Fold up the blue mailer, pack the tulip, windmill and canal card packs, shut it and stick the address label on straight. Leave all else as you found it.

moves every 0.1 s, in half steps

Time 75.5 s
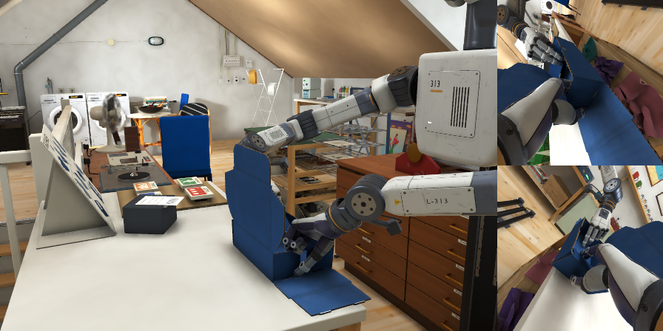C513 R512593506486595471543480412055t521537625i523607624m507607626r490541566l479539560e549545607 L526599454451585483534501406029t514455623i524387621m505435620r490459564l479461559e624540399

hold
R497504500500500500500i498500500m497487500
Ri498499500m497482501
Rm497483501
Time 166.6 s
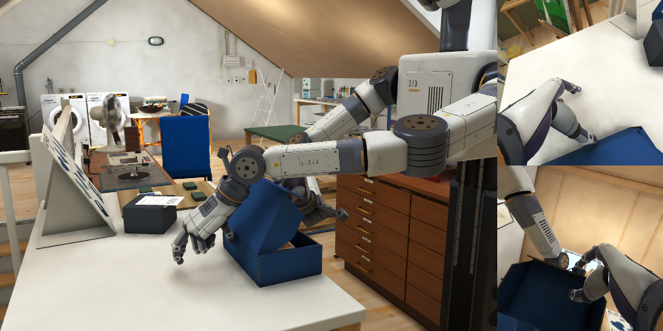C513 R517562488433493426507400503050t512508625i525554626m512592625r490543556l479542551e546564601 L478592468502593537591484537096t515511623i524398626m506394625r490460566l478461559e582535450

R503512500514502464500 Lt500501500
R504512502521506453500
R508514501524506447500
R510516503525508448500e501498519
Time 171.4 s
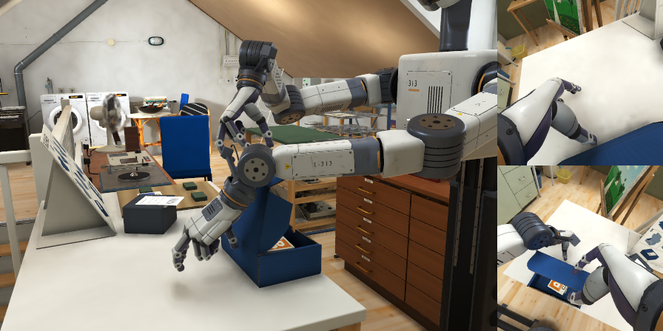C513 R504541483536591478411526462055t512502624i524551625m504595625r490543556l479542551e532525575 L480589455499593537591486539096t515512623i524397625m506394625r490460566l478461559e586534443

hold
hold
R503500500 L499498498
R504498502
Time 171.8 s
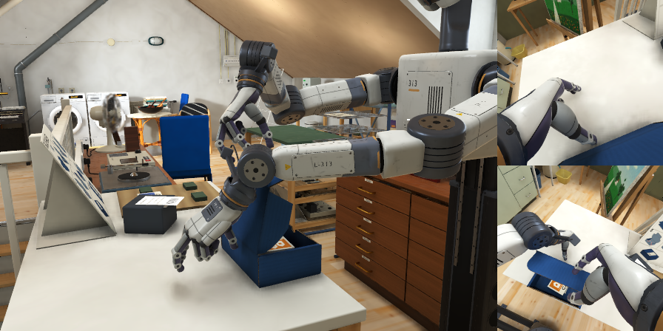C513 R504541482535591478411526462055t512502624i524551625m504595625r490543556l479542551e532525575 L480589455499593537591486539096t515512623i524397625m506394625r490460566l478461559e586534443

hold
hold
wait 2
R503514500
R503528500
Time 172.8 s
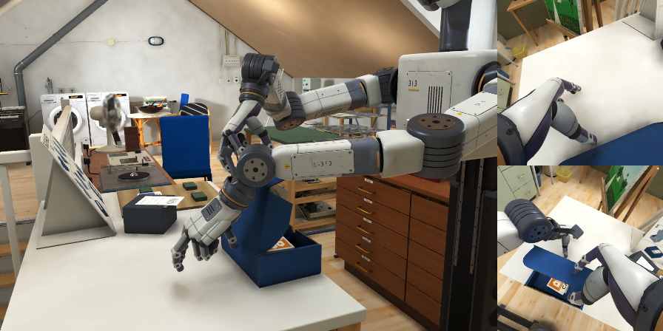C513 R505549483535591478411526462055t512502624i524551625m504595625r490543556l479542551e532530577 L480589455499593537591486539096t515512623i524396625m506394625r490460566l478461559e586534443

R515524507494500512500e499520530
R525522512490500524500 L500500503
R533522516487500531500 L496502512
R536522516486500532500 L491504526
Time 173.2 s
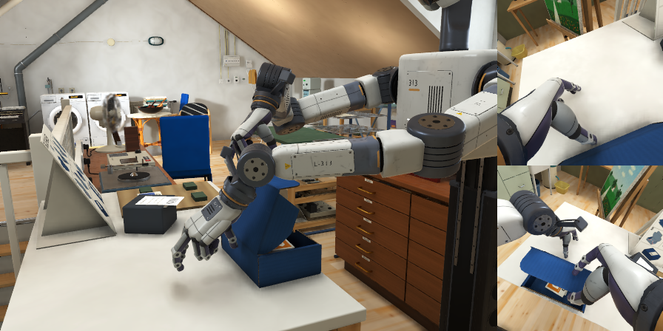C513 R509553484523593473409511461054t512502624i523549624m504595625r490543556l479542551e532535585 L480588456499593537591486539096t515512623i524396625m506394625r490460566l478461559e586534443

R532524514487500534500 L490506531
R529528514487500534500 L489506532
R528532512487500534500 L490506531
R528536512485500535500 L490506531
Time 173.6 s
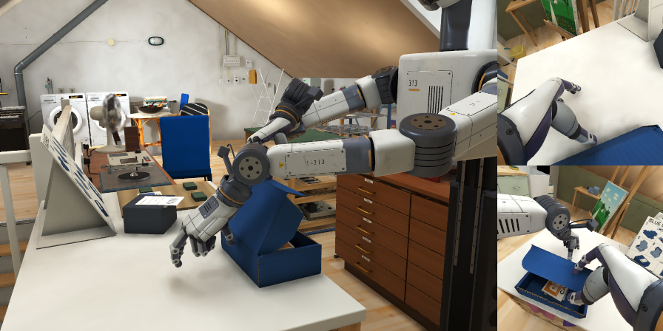C513 R514557487501593463409486462055t512502624i524550624m504595625r490543556l479542551e534543593 L478589462499593537591486538096t515512623i524396625m506394625r490460566l478461559e584534447

R527536510485500535500 L495508531
R524536510485500535500e520542535 L497510527
R523540508485500535500 L499508516
R523540508487500531500m499492501
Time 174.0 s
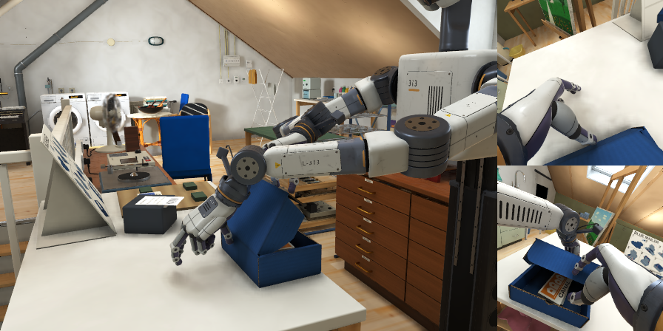C513 R518563488479586454415460464057t512502624i523549624m504599625r490543556l479542551e538551600 L477591467499593537591486539096t515512623i524396625m506394625r490460566l478461559e583535449

R515526504492500520500m499487502
R506512501496500508500m499486501
Rm500486500
Rm500491499
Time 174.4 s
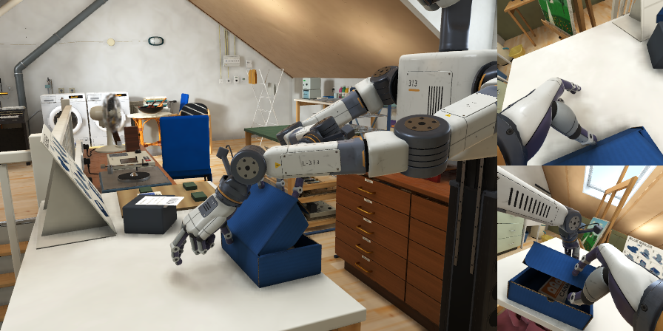C513 R520566489471582450420451466051t512502624i523548623m503589626r490543556l479542551e541555602 L477591467499593537591486539096t515512623i524396625m506394625r490460566l478461559e583535449

Rm501497499
Rm502504499
Rm503510498
Rm503514498
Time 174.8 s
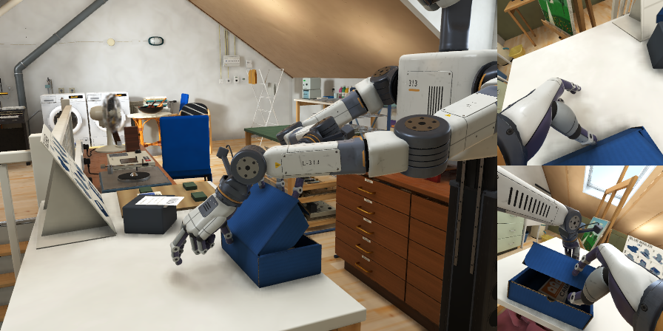C513 R520566489471582450419451466053t512502624i523548624m505592625r490543556l479542551e541555602 L477591467499593537591486539096t515512623i524396625m506394625r490460566l478461559e583535449

Rm500506500
Rm498498501
hold
R500510500499500506500m499496501
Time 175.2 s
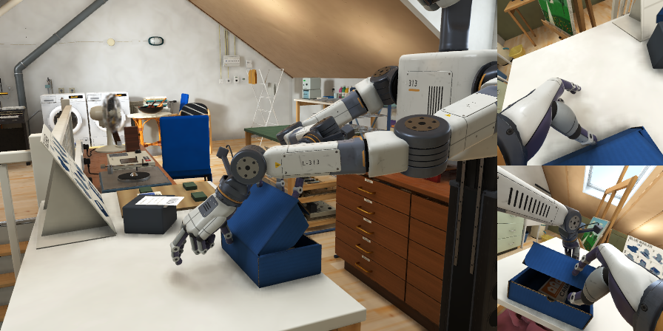C513 R520566489471582450419452466055t512502624i523549624m504597625r490543556l479542551e541555602 L477591467499593537591486539096t515512623i524396625m506394625r490460566l478461559e583535449

R504522502494500516500
R508532504488500525500
R510536503486500529500e530540518
R510538503487500531500e530538515
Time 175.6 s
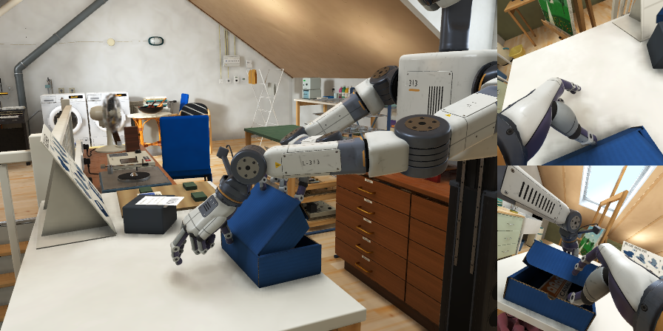C513 R522570490460574445427438470055t511502624i523549624m504595626r490543556l479542551e545561605 L477591467499593537591486539096t515512623i524396625m506394625r490460566l478461559e583535449

R507538503489500530500
R505540504488500528500m499499499
R504540502488500525500m499497499
R504538502490500524500m499495499 Lt500501500
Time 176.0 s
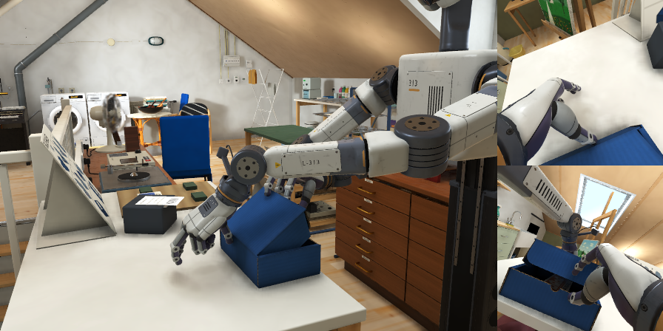C513 R523576490447560440441423475055t511502624i523549624m504596625r490543556l479542551e551568608 L477591467499593537591486539096t515511623i524396625m506394625r490460566l478461559e583535449

R504536502491500521500m500494500
R504538502493502517500m500494501e517520500
R504536502495502511500
R504530502m500494502 Lt501502499
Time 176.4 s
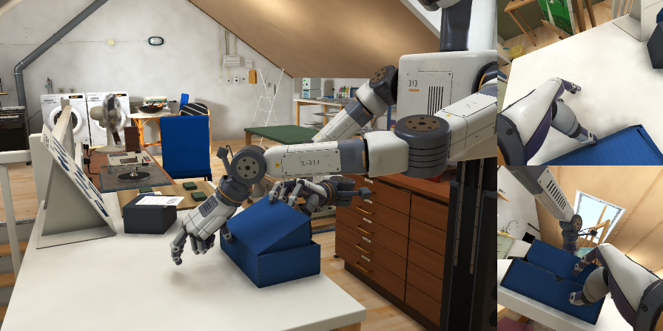C513 R524582490441551438450416479054t511502624i523548623m504595625r490543556l479542551e555573608 L477591467499593537591486539096t515511623i524396625m506394625r490460566l478461559e583535449

R501518502498500501500
Rm501495502
Rm501497500
Rm501499499 L500502500
Rm500500498 Lt500500499
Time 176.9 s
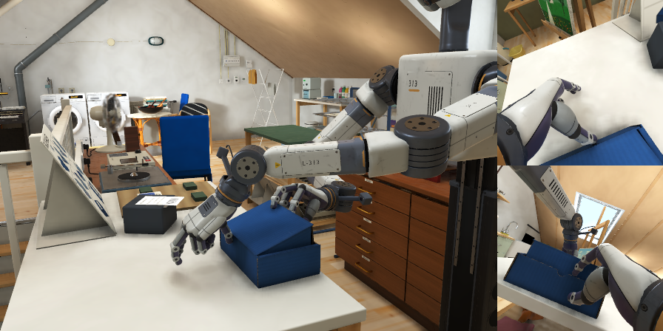C513 R525584491440549437451415480053t511502624i523548623m505594626r490543556l479542551e556574609 L477591467499593537591486538096t516511622i524396625m506394625r490460566l478461559e583535449

Rm499501497 Lt500499500
R496502498m499502497 Lt500499500
Rm498502499 Lt500498501
Rm499501501 Lt501498501
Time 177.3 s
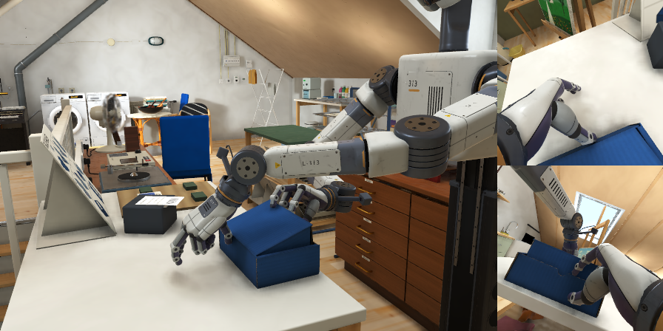C513 R524585491440550437451415480055t511502624i523549624m503596623r490543556l479542551e556574608 L477591467499593537591486539096t515509623i524396625m506394625r490460566l478461559e583535449

Rm500499502
hold
R500496500506500488500m501497502 Lt499503500
R502492503514500471500m502496502 Lt499504499
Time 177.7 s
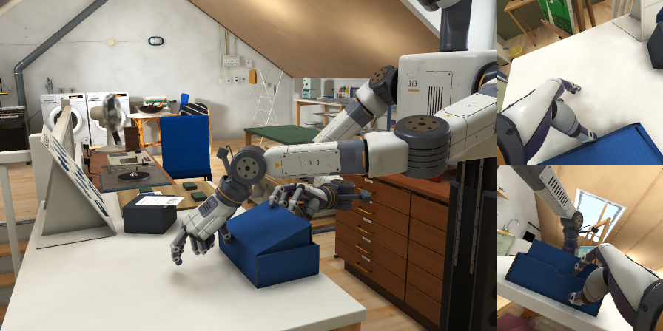C513 R524584491443554439447418478056t511502624i523550624m504596625r490543556l479542551e556573609 L477591467499593537591486539096t516508624i524396625m506394625r490460566l478461559e583535449

R505488504517498459500m502495502e475472503
R507490503519498455500m502494501e469466497 Lt499505498
R506492501521500453500m500492499e466464490 L488492494t499505498
R506492501521500453500m498493498e465464485 L472484485t499506498
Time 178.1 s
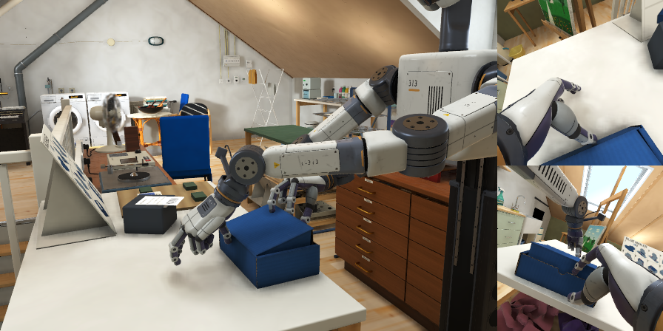C513 R526583492463576447425442468054t511502624i524551625m506592626r490543556l479542551e550567608 L476590466499593537591486538096t515512622i524396625m506394625r490460566l478461559e582535450

R503494500521500453500m497496497 L471482486t499503499
R501500502521500453500m496499497 Lt500500501
R497504500521500453500m496502499 L497498500498498501500t500498501
R497506500519500455500m497505501e473464480
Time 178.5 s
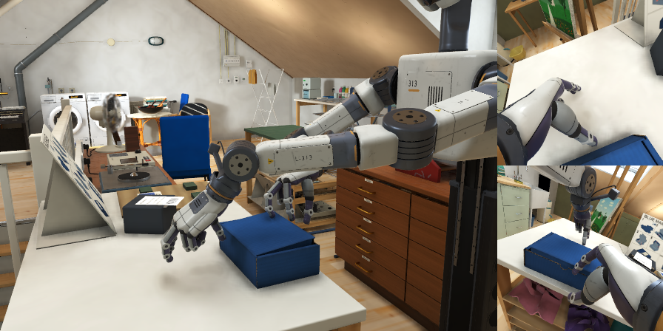C513 R527583492489590459412472462054t511502624i524551625m501593623r490543556l479542551e544561604 L473588465498593537591486539096t515513623i524396625m506394625r490460566l478461559e579533455

R496510498515500462500m500505502
R497514500510500473500m504503502
R499514498506500484500m507501503
R502510499m508498503
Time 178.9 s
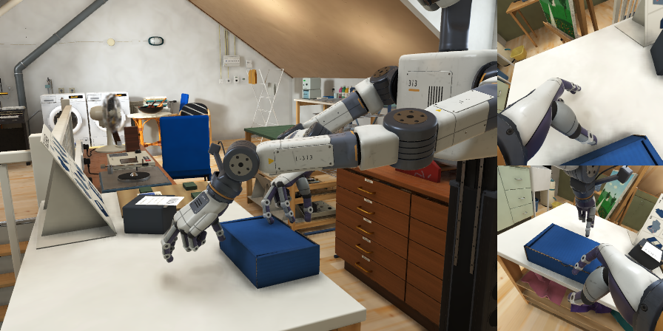C513 R527584493504593464408489461057t511502624i524551625m506597625r490543556l479542551e542557602 L473588466498593537591486539096t515512623i524396625m506394625r490460566l478461559e579533455

Rm506496503
Rm501493502
Rm495491500
R500504500502498499500t504508501i501511501m496497499r500497510l500498509 L499494498500502500500t500490502i500505501m500506500
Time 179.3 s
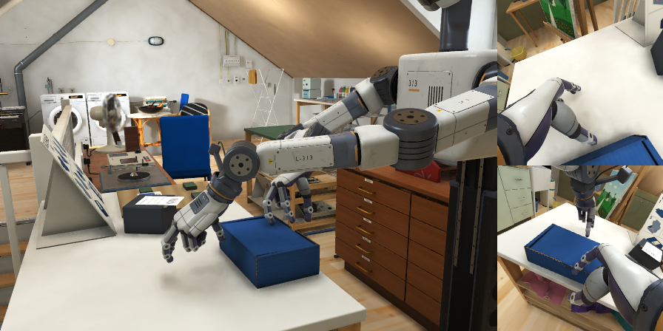C513 R527584492503593464409488461056t512502624i524551625m508596626r490543556l479541551e542557602 L473589465498593537591486539096t515512623i524396625m506394625r490460566l478461559e579533455

R499468513504502502500t504514501i500517501m497491499 L502458496497510502500t500482501i500512500m500512500
R487430531504510509500t503514500m499490499 L508422494493522505500t500484501i500510500m500512500
R455426551506518523500t501512500m500489500l500500502e481460518 L522422497489538508500t500488500i500506498m500512500e519468450
R424458566510526532500t500512500i500502500m500488500e487468531 L535450498487548509500t500486500i500508499m500512500
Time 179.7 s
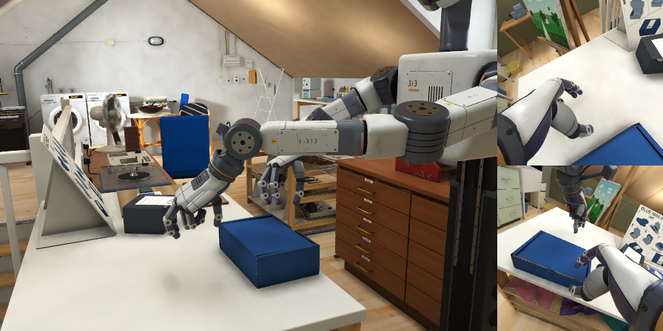C513 R521573500491594468407480468042t515518625i524567626m506584626r490540566l478539560e539552603 L476576464501595531597492522069t515493624i524409625m506409625r490460566l478461559e581528448

R402482573513532540500m500488500e494478536 L539476497485554510500t500485500i500512500m500512500
R398490574511532541500t500504500m500488500e500486534 L537484496485556510500t500487500i500513500m500512500
R396490575513532542500t500504499i500498499m500498499e500488532 L539484497484556511500t500490500i500512500m500512500
R397490577513532542500t501515496i499492498m500495498r500500498l501500498e501490526 L542482497484554511500t500492500i500512500m500512500
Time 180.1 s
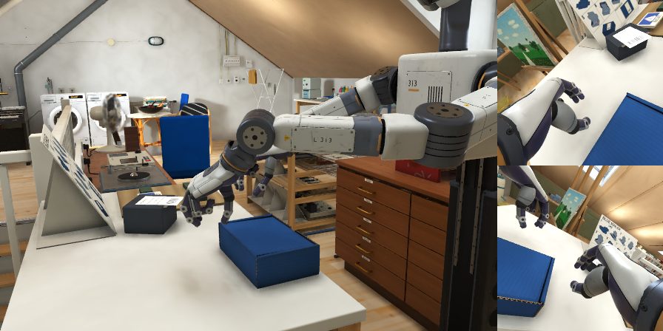C513 R499571515459589481411456486028t515527624i524566625m506573625r490540566l478539560e539549611 L484572463503598519599500485038t515477624i524425625m506425625r490460566l478461559e587528439

R399488576513534542500t500503499i500499499m500498499r500500501l501500500e502494520 L542484497484554511500t501500500i500502500m500502500
R398492571510532542500t501510497i499496499m500492498r500500499l500500499e501496516 L539484497485556510500t502485496i499508499m500507498r500500498l501500498
R396508558509526540500t499492502i500505501m500498501r500500501l500500501e503502508 L539486497485556510500t500497499i500503499m500502499r500500499l501500500
R397524541505518538500t500500501i500501501m500500501e503510498 L539484497485556510500t501483495i499511498m500510497r500500498l500500499
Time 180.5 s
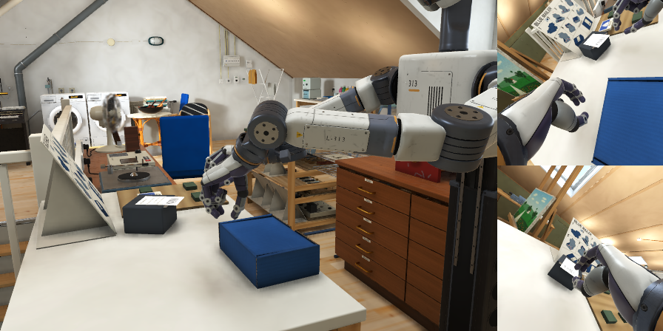C513 R481570528436577496423436498016t516534622i523563624m506567624r490540565l479539559e539548614 L491570462501600509588504453022t516468622i523432625m506431624r490460565l479461558e591529434

R412534520503510532500t499492502i501504501m500500502e505516487 L541484496484554511500t499506502i501501501m500502501r500500501l500500501
R434536507502502523500e503518480 L542484497485554510500t500494499i500503500m500503500r500499500l500500499
R466524500500500514500m500499500e502510486 L544484496485554510500t499509503i501497501m500497502r500500501l500500501
L539484497485552510500m500499501r500500501
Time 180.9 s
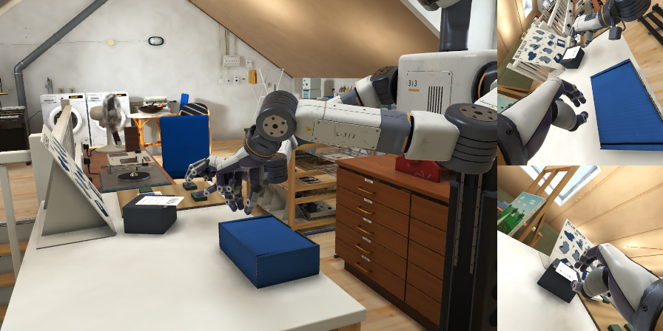C513 R466575531423564500436423500025t515527624i524567625m506567625r490540566l479539560e540550611 L500566461493600498561502421019t515468623i524434625m506434625r490460565l479461559e595529430

L525490497490534507500
L512496499497516502500
hold
Lt500501500
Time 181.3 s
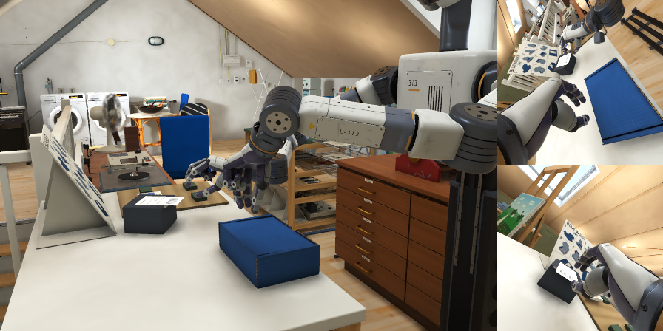C513 R466575531423564500436423500026t515526624i524567625m506567625r490540566l479539560e540550611 L503565461490599496551501414025t515473624i524433625m506433625r490460566l478461559e596528429

hold
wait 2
R500498500 L500498503
hold
hold
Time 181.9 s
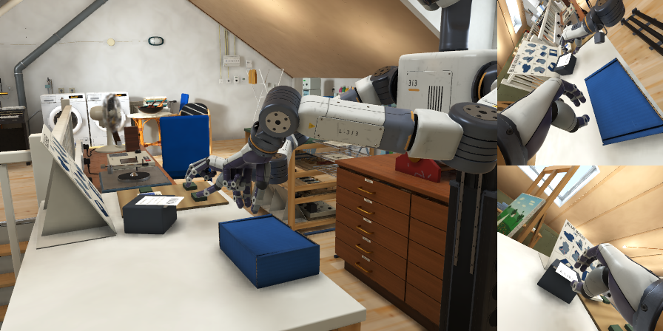C513 R466575531423564500436423500026t515526624i524567625m506567625r490540566l479539560e540550611 L502565461491599496552501414025t515473624i524433625m506433625r490460566l478461559e596528429

hold
R493516500501500512500
R486530500500500524500
R481542501500500532500
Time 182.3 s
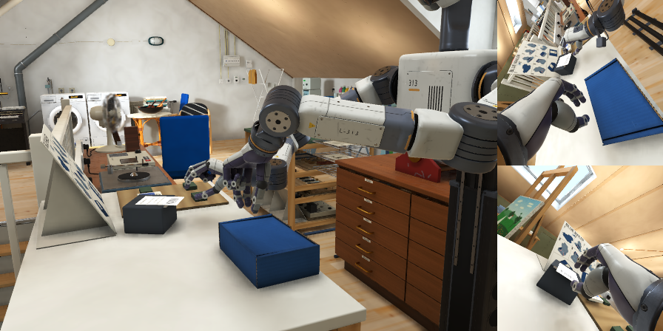C513 R464578531419558500442419500026t515526624i524567625m506567625r490540566l479539560e540553610 L503565461491599496552501414025t515473624i524433625m506433625r490460566l478461559e596528429

R480538499499500530500
R473532500500498524500
R464520498500498517500
R461508500
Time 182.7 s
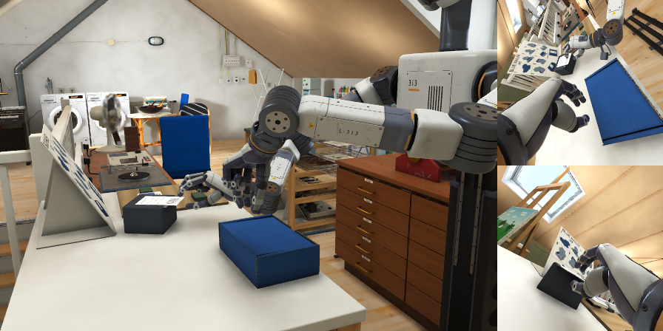C513 R459583531410543500457410500026t515526624i524567625m506567625r490540566l479539560e542557604 L502565461491599496552501414025t515473624i524433625m506433625r490460566l478461559e596528429

R464504501
R477500502
hold
R500498500
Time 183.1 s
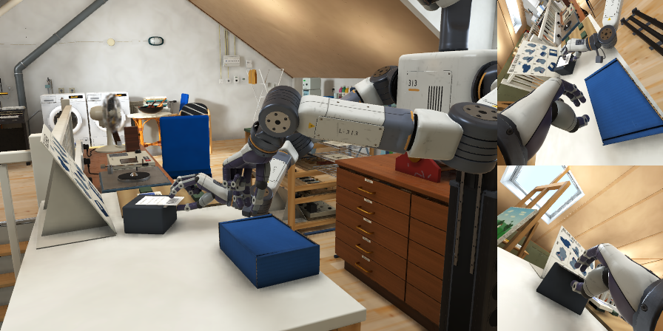C513 R454584531409542499458409500026t515526624i524567625m506567625r490540566l479539560e542557602 L502565461491599496552501414025t515473624i524433625m506433625r490460566l478461559e596528429

hold
hold
Rt500505500i500496500m500495500
hold
